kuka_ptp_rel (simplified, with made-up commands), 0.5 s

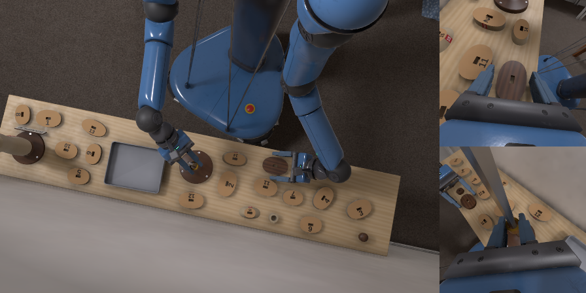R joints -27 2 91 41 -61 121, 449 114 138, 19 74 -64, 97 -25 0, 26. L joints 63 -2 73 39 -103 51, 300 341 23, 33 -69 -64, -90 -44 0, 72. Torso joints 743. Base. Camera 447 206 1389, -7 -5 -100, -54 84 0

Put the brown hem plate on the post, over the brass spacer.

R: PTP_REL {A1 -0.01, A2 2.83, A3 -17.70, A4 7.35, A5 10.58, A6 -12.81}
R: GRIP(9.5)
L: PTP_REL {A1 0.06, A2 -0.04, A3 -0.18, A4 -0.06, A5 0.15, A6 -0.21}
L: GRIP(41.0)
